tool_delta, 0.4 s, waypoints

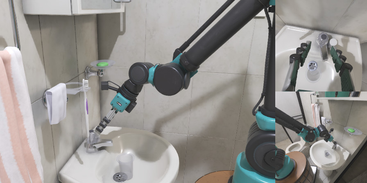R -122 409 787, -56 82 12, 23 1 97, 56. Camera 1288, 0 33 94, 100 -1 0

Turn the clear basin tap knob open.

R519502528492500510500
